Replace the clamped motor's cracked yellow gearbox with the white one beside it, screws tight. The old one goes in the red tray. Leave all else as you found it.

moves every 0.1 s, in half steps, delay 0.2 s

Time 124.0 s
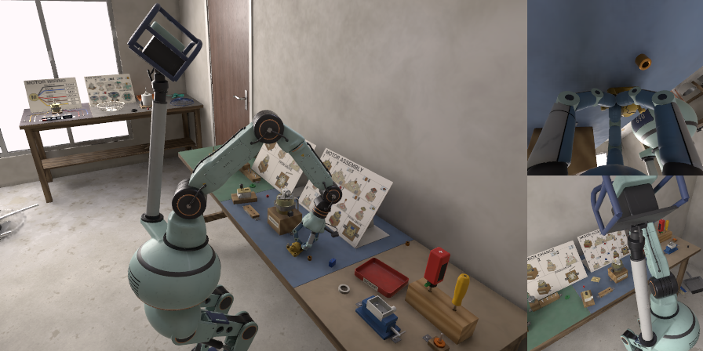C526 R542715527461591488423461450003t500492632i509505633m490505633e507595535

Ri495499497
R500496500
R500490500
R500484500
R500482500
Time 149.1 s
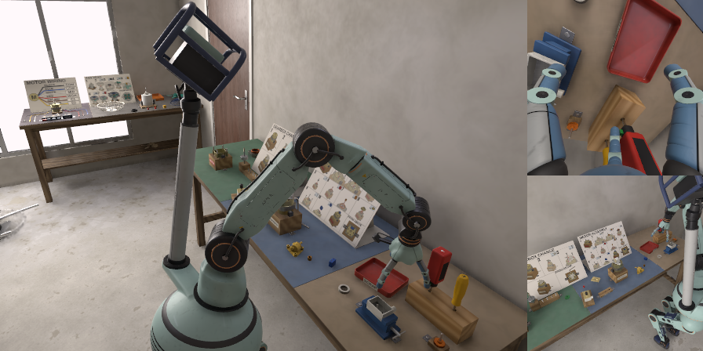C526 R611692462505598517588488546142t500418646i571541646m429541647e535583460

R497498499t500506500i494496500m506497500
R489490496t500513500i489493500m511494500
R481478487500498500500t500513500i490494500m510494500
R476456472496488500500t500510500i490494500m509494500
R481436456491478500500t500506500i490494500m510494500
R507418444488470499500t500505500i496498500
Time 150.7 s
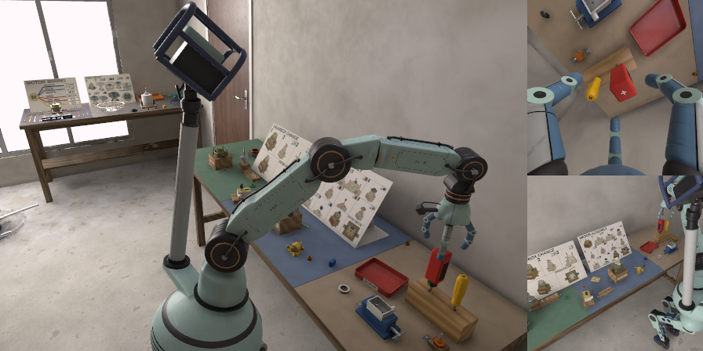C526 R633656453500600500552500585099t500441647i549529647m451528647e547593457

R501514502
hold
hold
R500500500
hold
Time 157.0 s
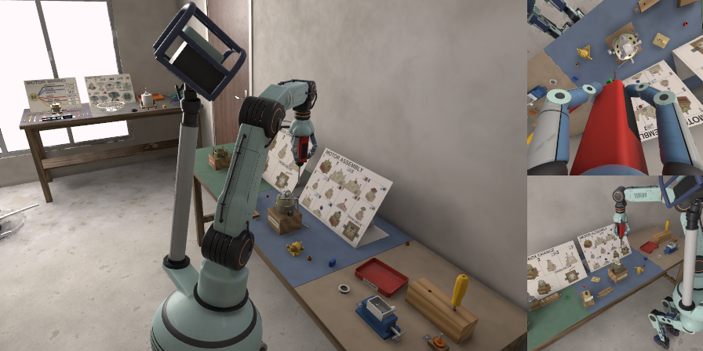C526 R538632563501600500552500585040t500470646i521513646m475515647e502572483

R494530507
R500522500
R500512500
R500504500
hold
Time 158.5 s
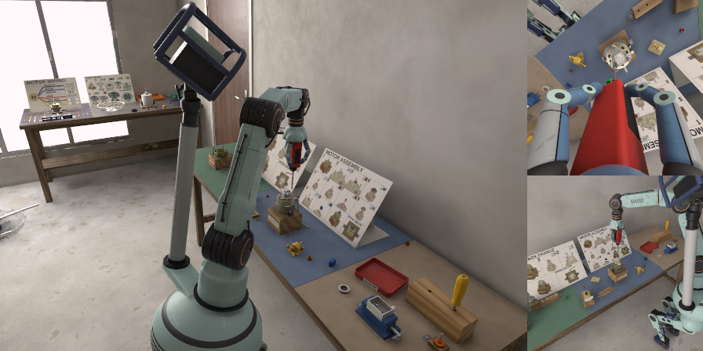C526 R534641567500600500552500585040t500470646i521513646m475515647e502573487

R497508499499500498500
R497518499
R497522499499500498500t499525489i477485487
R500518500499500498500
R503514501
R502508499
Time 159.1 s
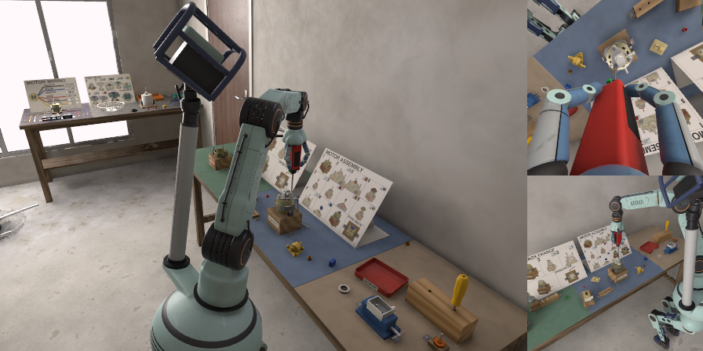C526 R534644567501600500552500585040t500470646i521513646m475515647e502573487

R502504499
hold
hold
hold
hold
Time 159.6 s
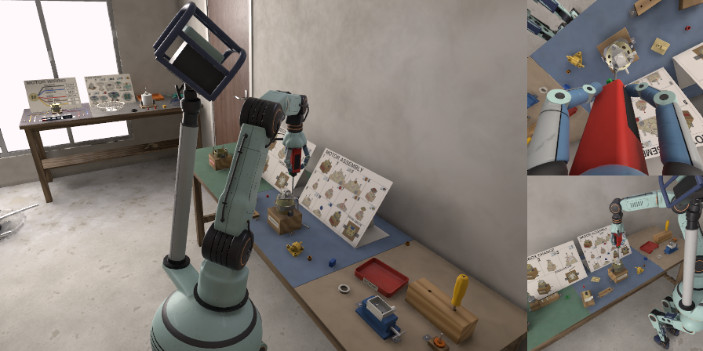C526 R535647567502600500552499585040t500470646i521513646m475515647e502573487

R499502498
R500508500
R500512500t499525489i478486488
R500514500
hold
R500516500
hold
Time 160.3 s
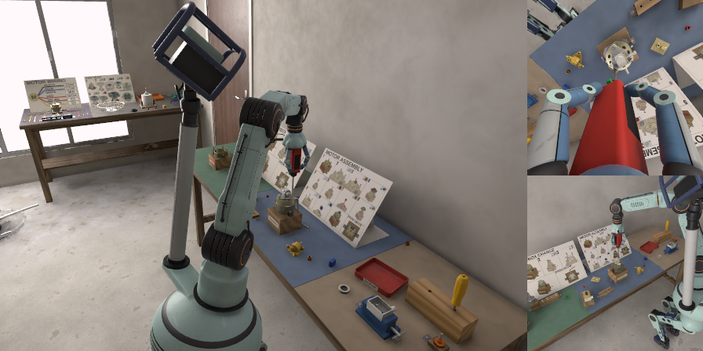C526 R535647567502600500552499585039t500470646i521513646m475515646e502573487

Ri473484483m530482482
R501516502
hold
R501516502
hold
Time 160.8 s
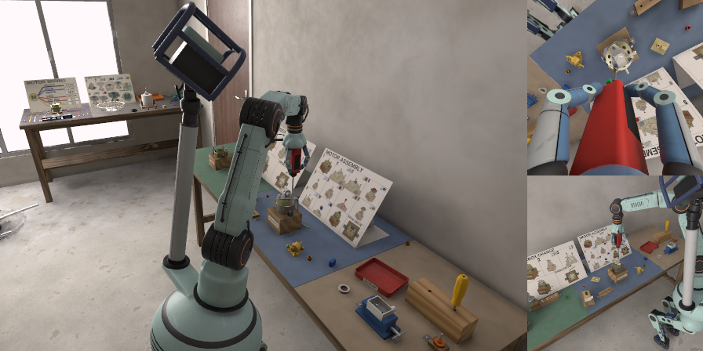C526 R535647567502600500552499586039t500471646i521513646m476516646e502573487

hold
R500516500
hold
R501516502
R501516502m530480483
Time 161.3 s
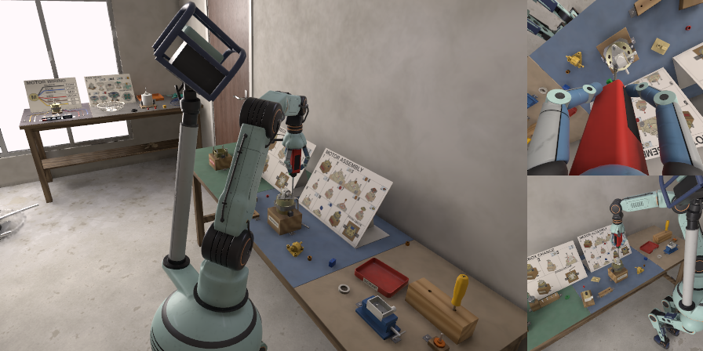C526 R535647567502600500552499586039t500471646i521513646m476516646e502573487

hold
hold
hold
hold
R500516500
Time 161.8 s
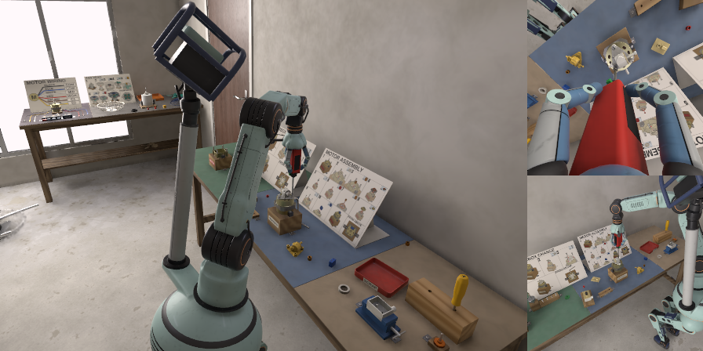C526 R535648567502600500552499586039t500471646i521513646m476516646e502573487

hold
R501516502
R501516502
hold
hold
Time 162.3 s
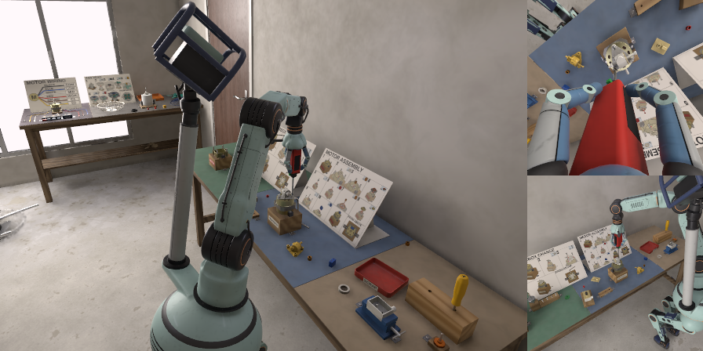C526 R535648567502600500552499586039t500471646i521513646m476516646e502573487

R501516502
R501516502
hold
R500516500
Ri470489484m526476483
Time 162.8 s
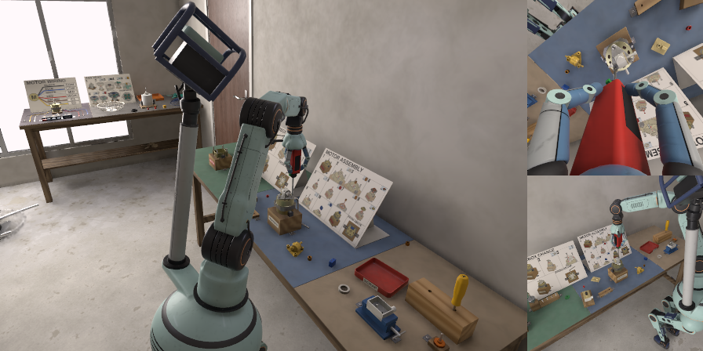C526 R535648567502600500551499586039t500471646i523510646m477518646e502573487

Ri467494484m522472484
R500516500i465498483m518468484
R502518499i464500483m516465484
Ri463501483m516464483
Ri468493484m521473484
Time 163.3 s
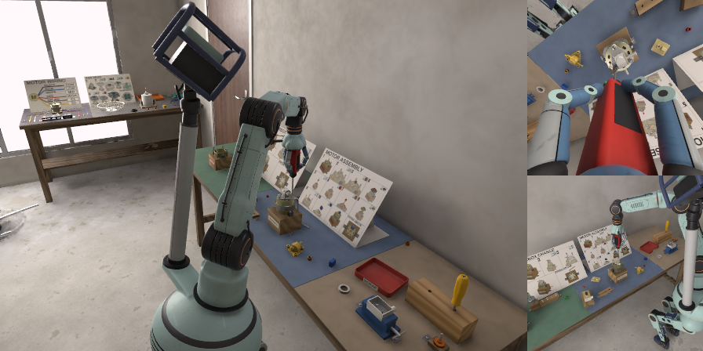C526 R534648567502600500550498587038t500473646i526503645m485524645e502573487

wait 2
R500514500498494501500
R500512500498482501500
R500510500498478501500
R502508499498476501500
R502504499497476499500
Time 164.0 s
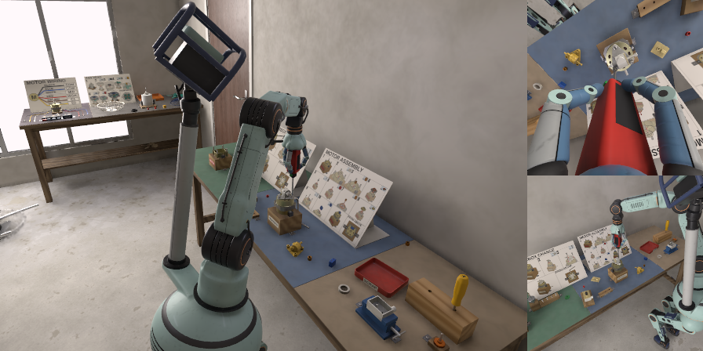C526 R535648567502600501544498590038t500473646i526504645m485524645e502573487

R500500500497476499500
R500490500500484500500
R500476500
R494458512499500498500i470491485m523476484
R486452527
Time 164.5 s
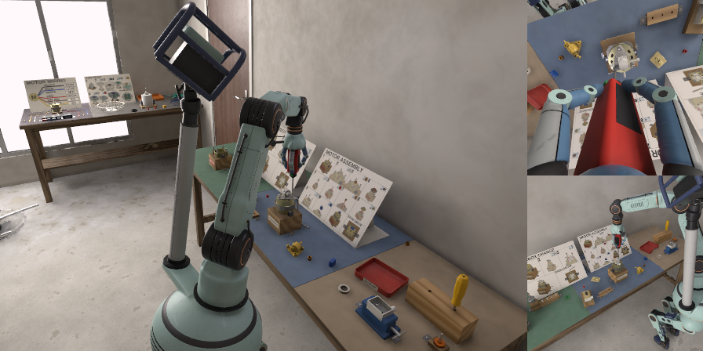C526 R535648567502600501525499597038t500473646i525504645m483523645e502573487

R479470539499500498500
R478490542m524477483
R481500535
R489504523i471490484
R494506512
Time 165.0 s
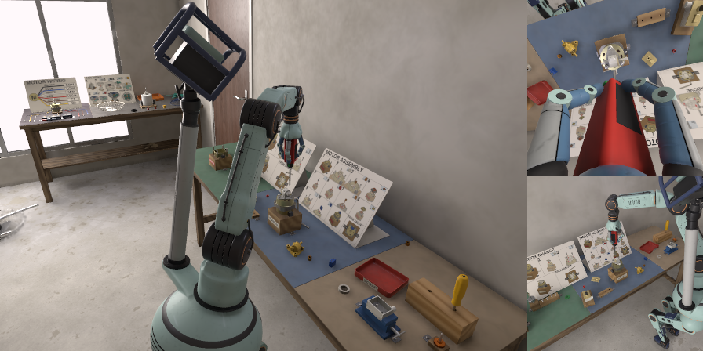C526 R531640574503600500525499597038t500473646i525504645m483522645e501575492

R497506504
R498504501m524478484
hold
hold
hold
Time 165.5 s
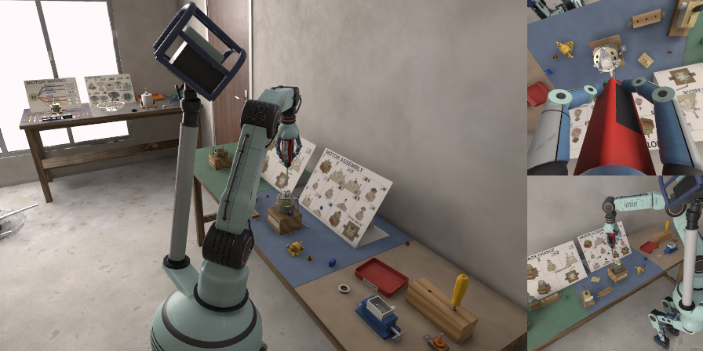C526 R529641578503600500525499597038t500473646i525504645m484523645e501577495

Ri471489485m525479484
hold
hold
R499508498
R497516499
R497518499i472488484
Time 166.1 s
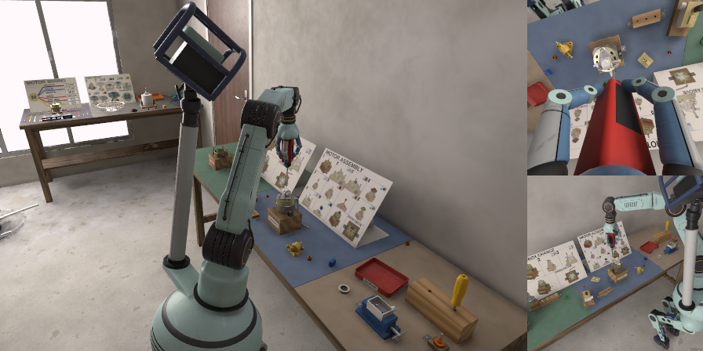C526 R529642578503600500525499597038t500473646i525504645m485523645e501577495

R498514501
R500512500
R502510499
hold
hold
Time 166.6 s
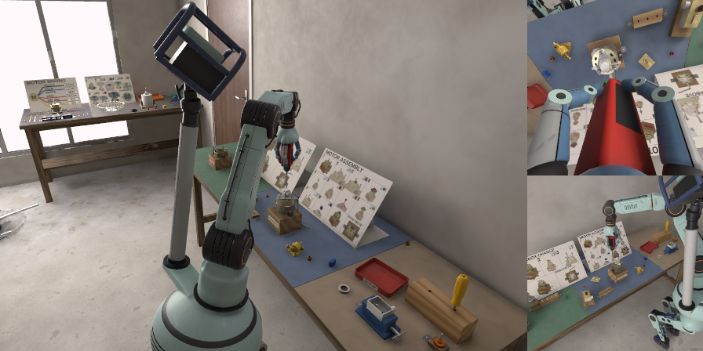C526 R529646578503600500525499597038t500473646i526503645m485523645e502577495

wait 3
R500502500
R500508500
R500510500
R503514501
hold
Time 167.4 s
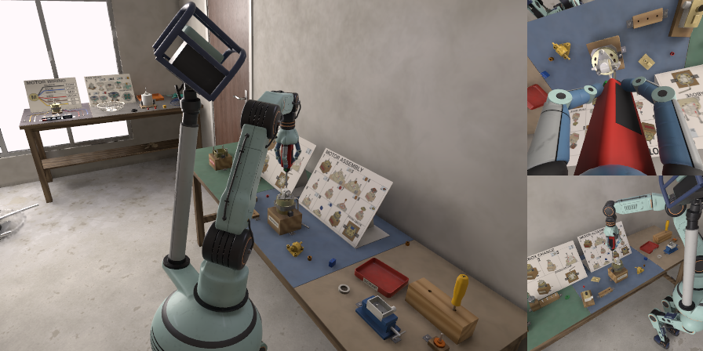C526 R529647578503600501525499597038t500473646i526503645m486523645e502577495

R501514502i472488484m522480485
R501516502
hold
hold
R501516502
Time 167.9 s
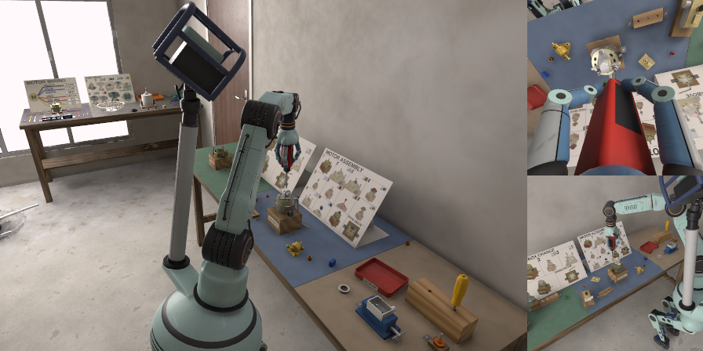C526 R529647578503600501525499597038t500473646i526503645m486523645e502577495

hold
R501518502
hold
R503516501i468494484m519474485
hold
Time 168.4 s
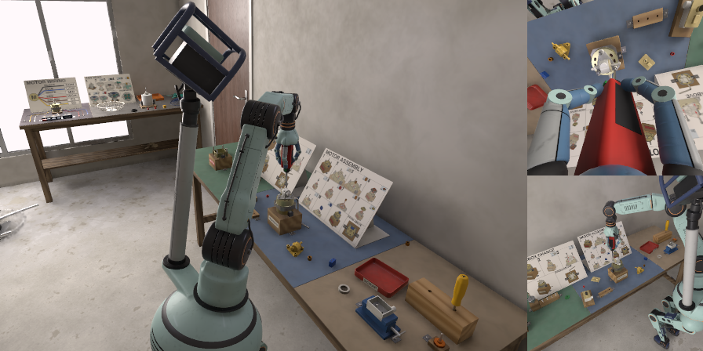C526 R529648578503600501525499597037t500473646i526503645m487523644e502577495

hold
hold
hold
hold
R501516502
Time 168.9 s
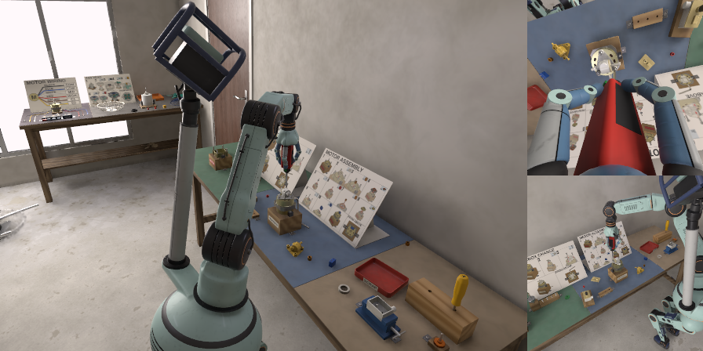C526 R529648578502600501525499597037t500473646i525504645m486523645e502577495

Ri469492484
hold
R503516501
hold
R502516499
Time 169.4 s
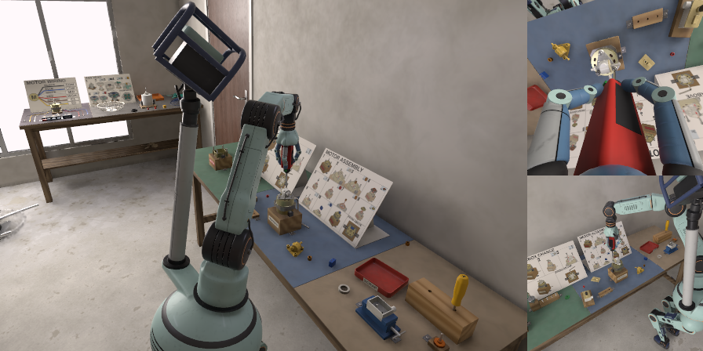C526 R529648578502600501525499597037t500473646i525504645m486523645e502577495

hold
R501516502
R501518502
Ri470491484m520476485
Ri468494484m519474485
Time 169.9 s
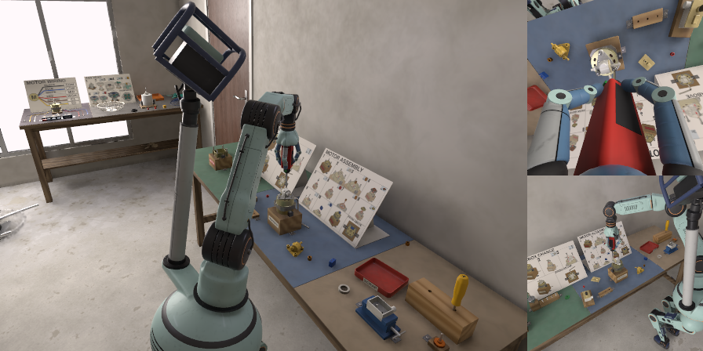C526 R529648578502600501525498597037t500473646i525503645m486523644e502577495

R502516499500502500500
hold
hold
R503518501
hold
hold
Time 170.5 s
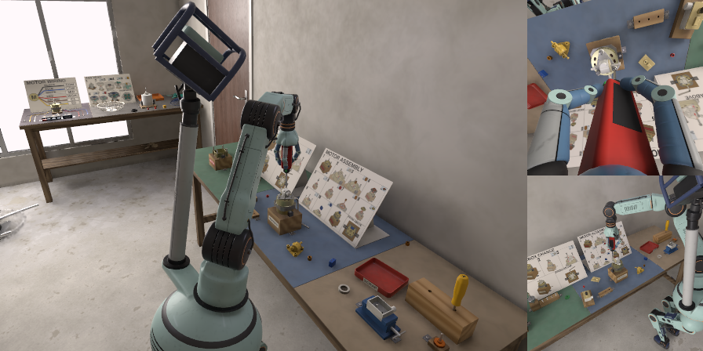C526 R529648578503600501523498597038t500473646i527501645m490525644e502577495

R503516501500494500500
R502512499500482500500
R502510499499478498500
R502508499499476498500
R501506502499476498500
R503502501499476498500i469493484
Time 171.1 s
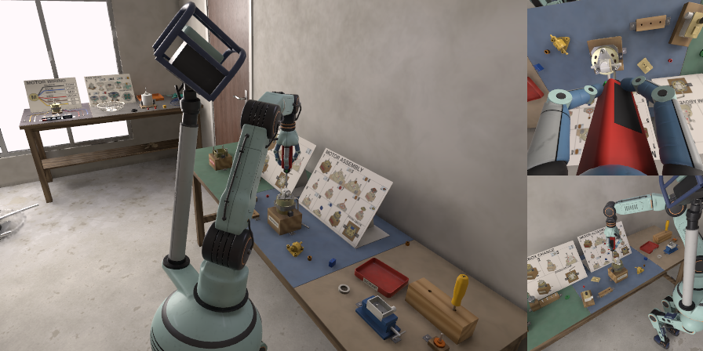C526 R529648578502600502512498599037t500473646i526502645m488524644e502577495

R502490499499484498500
R499476498
R491460486m519475485
R481454474
R475468461500500500500m520475484
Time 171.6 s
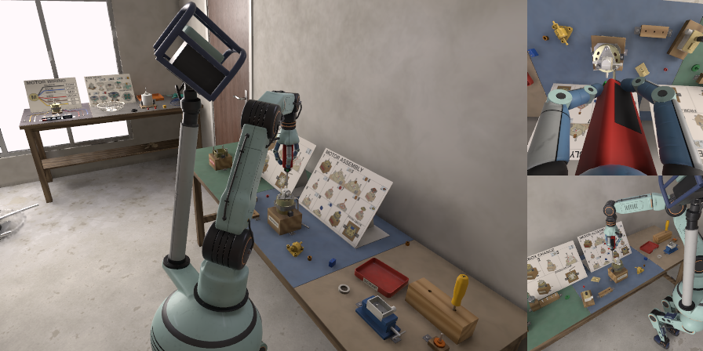C526 R529646578502600501496499600037t500473646i525503645m487524645e502577494

R472488456498500501500
R477500465i471491484m521476484
R483504477
R492506488
R498506496
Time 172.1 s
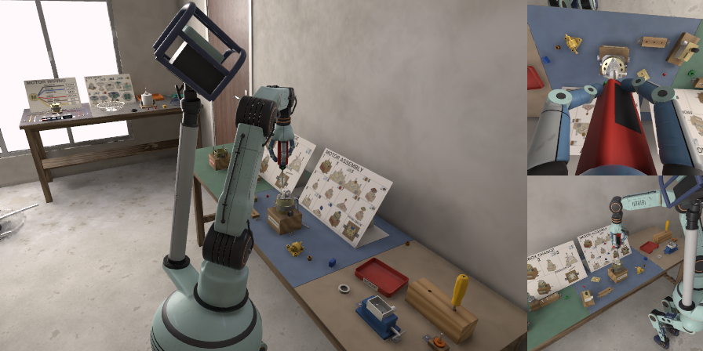C526 R523640569502600501496499600037t500473646i525503645m487524645e498571484

hold
R500500500m521477484
hold
hold
Ri471490485m522478484
hold
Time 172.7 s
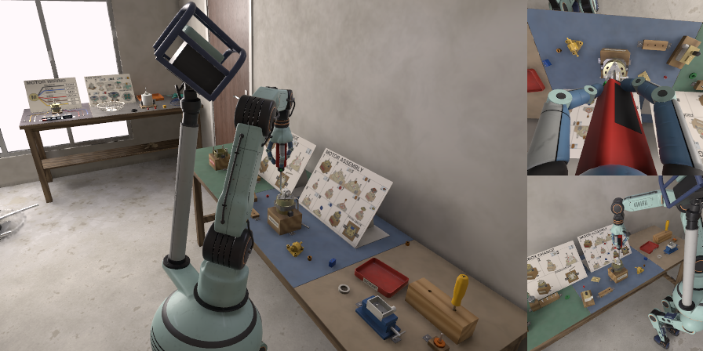C526 R522642567502600501496499600037t500473646i526503645m487524644e498571483

hold
R496506497501500502500
R491516495
R492518497
R496514500i472489484m522479484
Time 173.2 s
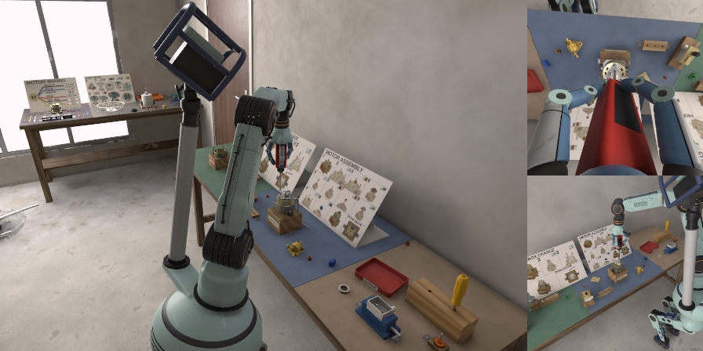C526 R521643567502600501496499600037t500473646i526502645m488524644e498571483

R500512500
R502510499
hold
hold
hold
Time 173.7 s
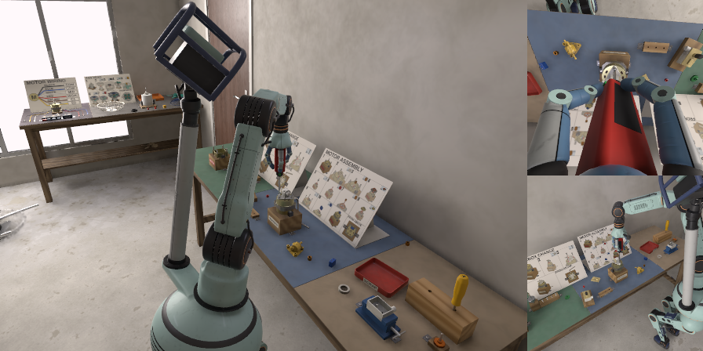C526 R521647567501600501496499600037t500473646i526502645m488524644e498571483

hold
hold
R500502500
R500508500
R500512500
R500514500t499522490i473488485m521480485
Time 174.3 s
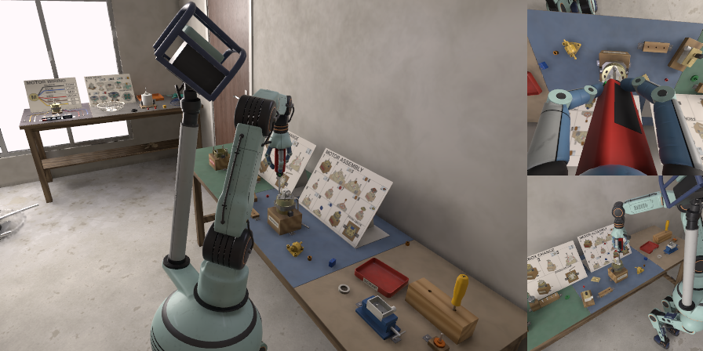C526 R521647567502600501496499600037t500473646i526502645m489524644e498571483

R499516503
hold
Ri468495484m516473486
R500516500
hold
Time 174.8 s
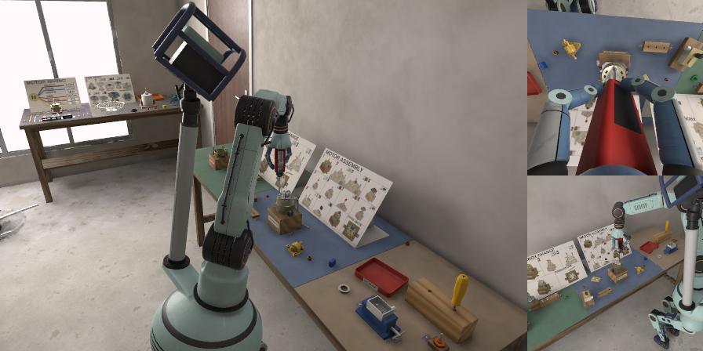C526 R521647567502600501496499600037t500473646i526502645m490524643e498571483

hold
R501516502
R501516502i470493484
hold
hold
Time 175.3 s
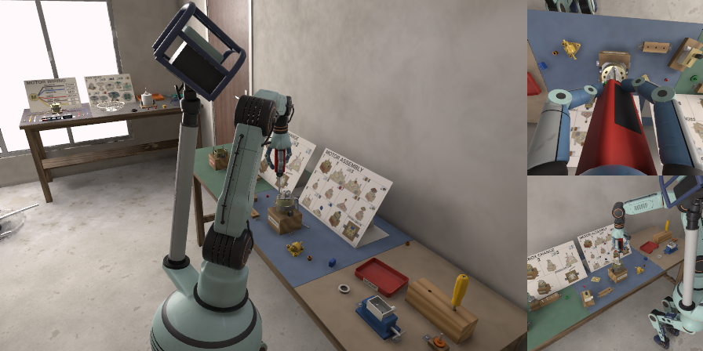C526 R521647567501600502496498600036t500473646i525503645m489524644e498571483

R501516502
hold
hold
R500516500
Ri470492485m517475486
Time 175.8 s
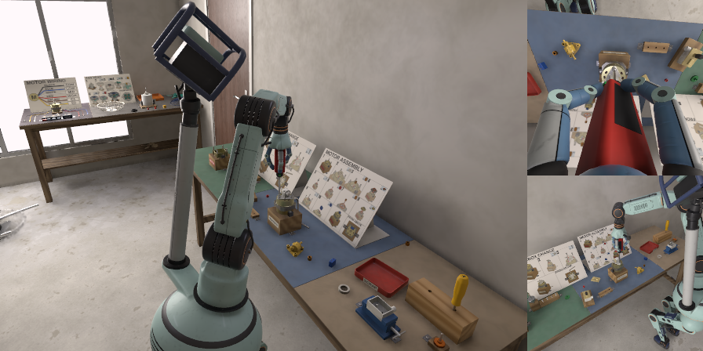C526 R521648567501600501496499600036t500473646i525503645m489524644e498571483

hold
hold
hold
hold
R501516502
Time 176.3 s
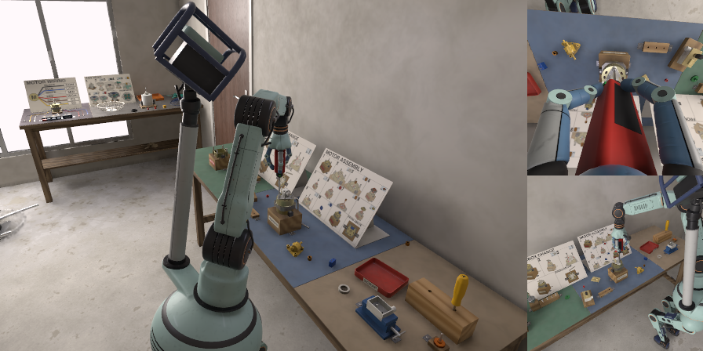C526 R520648567502600502496498600037t500473646i525503645m489524644e498571483

hold
hold
R501516502i471491485m518476486
hold
Ri469494484m516473486
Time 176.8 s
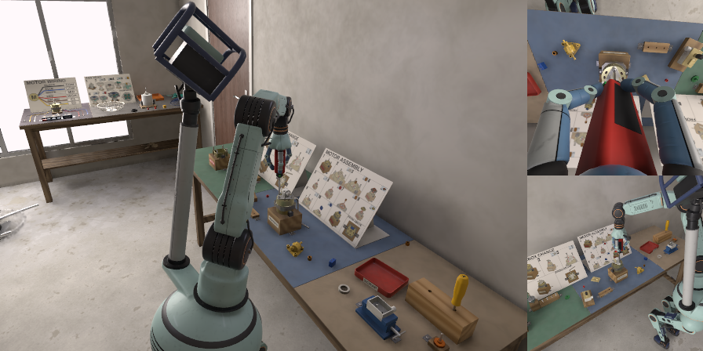C526 R521648567502600501496499600037t500473646i525503645m489524644e498571483

R500516500
hold
hold
R503516501
hold
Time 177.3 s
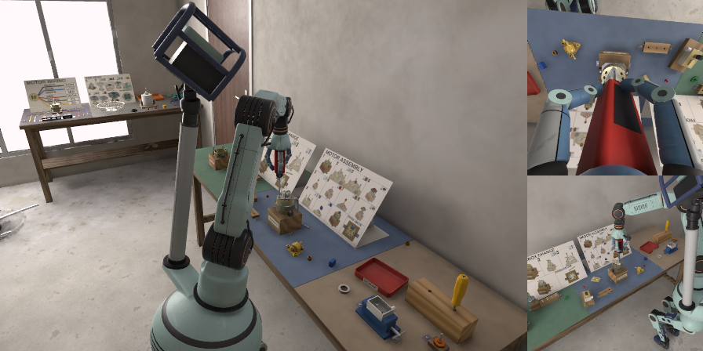C526 R520648567502600501495499600037t500473646i525502645m489524644e498571483

R502518499
hold
hold
hold
R503514501500494500500
R501512502500482500500
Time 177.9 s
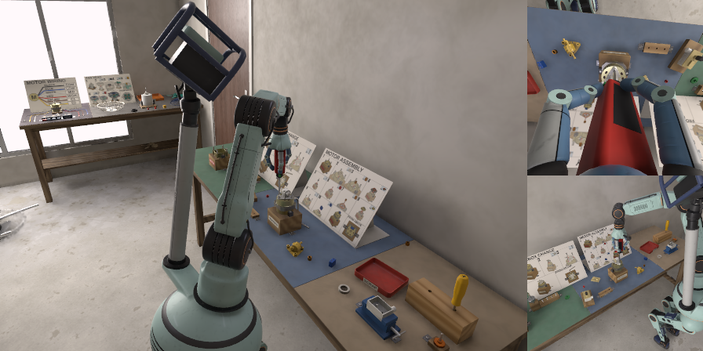C526 R521648567502600501494499600037t500473646i526502645m490524644e498571483

R500508500500476500500
R502506499500474500500
R502504499500472500500
R500500500500474500500m517474486
R500484500500484500500
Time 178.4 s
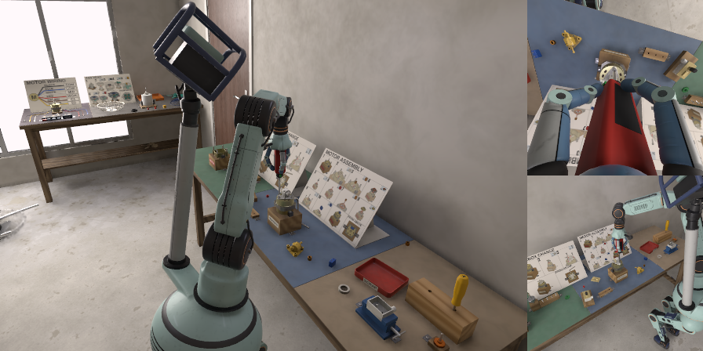C526 R521648567501600502478499597036t500473646i525503645m488524644e498571483

R505468497i470492484m519475485
R521456479
R544458457i472491485
R570480433499504498500
R590502415499510498500
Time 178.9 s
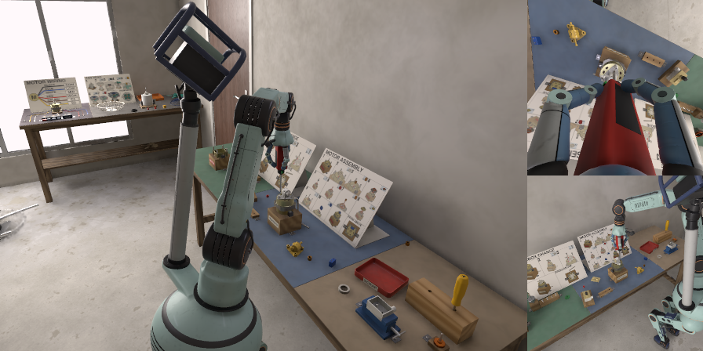C526 R522643565501600502466498594036t500473646i524504645m487523644e498570481

R596512408500524500500m521476485
R597512405500538500500
R597512405497542499500
R599514406497544499500i472490485m521477485
R599514406497544499500
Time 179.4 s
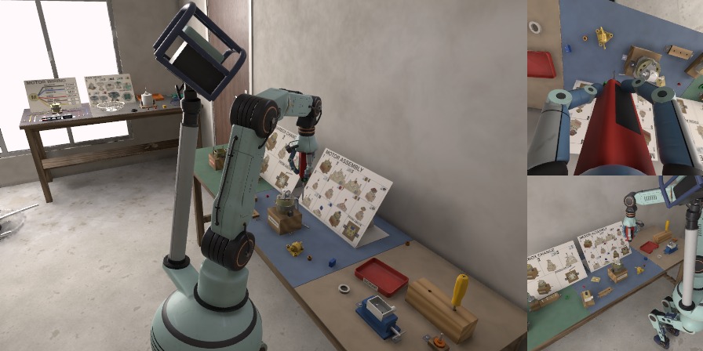C526 R545642543500600502482498598036t500473646i524504645m487523644e497567470

R596514408499544498500
R599514405499544498500
R599514405497544499500i473489484m521478484
R598514407497544499500
R598514407497546499500
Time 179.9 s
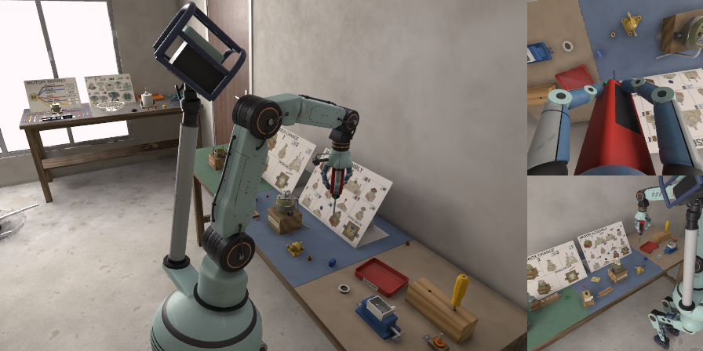C526 R571646517501600502522498597036t500473646i524504645m487523644e500567468

R599514405498546496500
R599516405498544496500
R597514405497544499500i473489485m521479485
R598514407497544499500
R599516406499544498500
